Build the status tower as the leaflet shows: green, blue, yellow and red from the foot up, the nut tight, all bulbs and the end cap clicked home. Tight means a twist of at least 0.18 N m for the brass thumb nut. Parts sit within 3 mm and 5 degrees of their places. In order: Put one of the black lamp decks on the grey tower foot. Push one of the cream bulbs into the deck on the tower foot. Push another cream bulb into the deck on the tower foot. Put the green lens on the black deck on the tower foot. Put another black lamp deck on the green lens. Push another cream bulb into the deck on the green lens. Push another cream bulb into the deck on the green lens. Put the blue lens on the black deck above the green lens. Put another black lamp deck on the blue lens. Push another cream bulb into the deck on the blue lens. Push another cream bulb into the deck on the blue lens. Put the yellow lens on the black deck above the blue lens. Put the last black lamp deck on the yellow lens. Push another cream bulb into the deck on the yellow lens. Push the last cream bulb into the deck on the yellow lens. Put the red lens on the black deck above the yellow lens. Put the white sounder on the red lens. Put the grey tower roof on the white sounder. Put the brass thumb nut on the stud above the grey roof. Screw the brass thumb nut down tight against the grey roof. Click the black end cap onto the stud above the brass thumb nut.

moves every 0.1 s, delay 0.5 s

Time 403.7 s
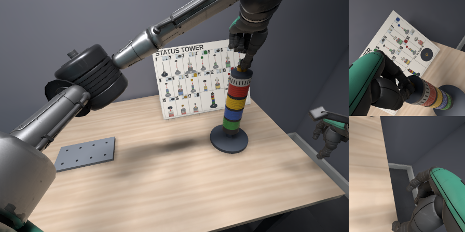C541 R602602327500600500542500591040t515509624i515584625m506544574r490540566l479539560e618552223 L546547353500600500475500403000t508457621i518456621m506456565r490458558l478459553e461533321 E525533

Lm500500502
Lr500501501
Lr500501501
L500499499t500498499i500502499
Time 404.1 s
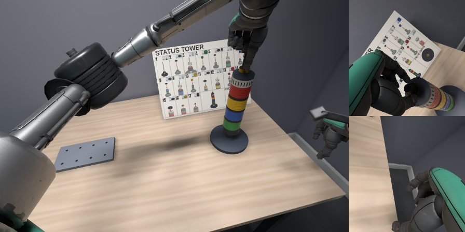C542 R602602327500600500542500591040t515509624i515584625m506544574r490540566l479539560e618552223 L545545354500600500476500403013t515472624i515432626m506456572r490459563l479461558e462532320 E525533

L499498499t500493498i500507498m500500499l500500499
L499497500t500497500i500502500m499500500l501500500
Lt500497501i500502501
Lt500499501i500501501l500500501
